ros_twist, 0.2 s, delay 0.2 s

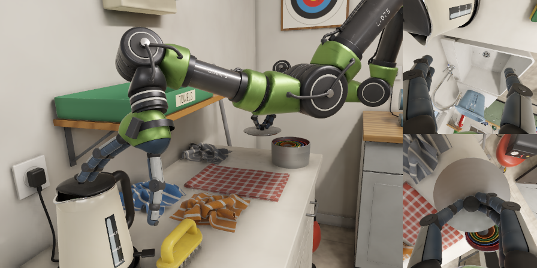R 558 -238 143, 17 -11 -98, -54 -84 0, 19, tips 0 -18 144, 12 18 146, -12 19 146. L 532 686 250, 33 34 -88, -94 6 -33, 126, tips 0 75 145, 12 -74 147, -12 -74 147. Base. Camera 176 1068 482, 44 -86 -26, -89 -44 -5

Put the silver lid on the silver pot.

right_twist: {linear: {x: -0.133, y: 0.030, z: -0.001}, angular: {x: 0.00, y: 0.00, z: 0.00}}
right_gripper: {position: 0.004}
right_thumb: {thumb_x: 0.000, thumb_y: 0.000, thumb_z: 0.000}
right_index: {index_x: 0.000, index_y: 0.000, index_z: 0.000}
right_middle: {middle_x: 0.000, middle_y: 0.000, middle_z: 0.000}
left_twist: {linear: {x: 0.000, y: 0.000, z: 0.000}, angular: {x: 0.00, y: 0.00, z: 0.00}}
left_gripper: {position: 0.126}
left_thumb: {thumb_x: 0.000, thumb_y: 0.000, thumb_z: 0.000}
left_index: {index_x: 0.000, index_y: 0.000, index_z: 0.000}
left_middle: {middle_x: 0.000, middle_y: 0.000, middle_z: 0.000}
cmd_vel: {linear: {x: 0.000, y: 0.000}, angular: {z: 0.00}}
